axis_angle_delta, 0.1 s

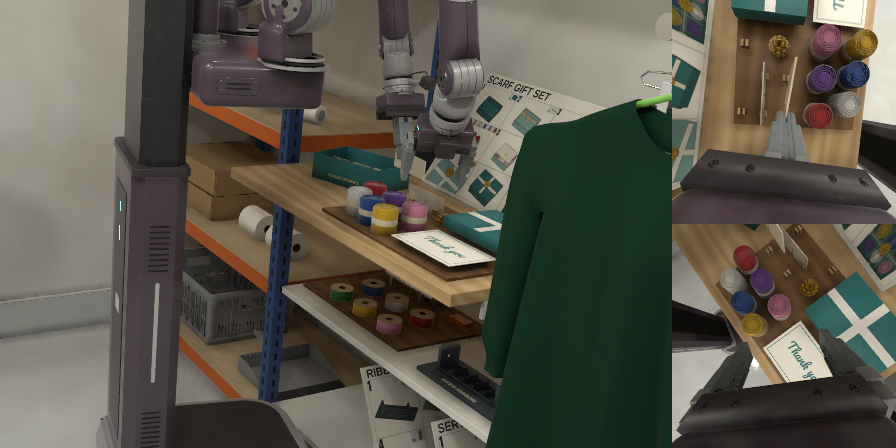R 310 -298 148, 13 48 -87, 97 -25 1, 94. L 370 -47 121, 4 -38 -93, -99 -11 0, 2. Base. Camera -484 -1800 568, 36 88 -30, 93 -35 10

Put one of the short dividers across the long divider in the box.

right position: 0.0 0.0 0.0; rotation: -0.79 -0.61 -0.09 0.1
left position: 0.3 2.6 0.0; rotation: 0.00 0.01 -1.00 9.5; gripper: 0.0
base: 0.0 0.0 0.0
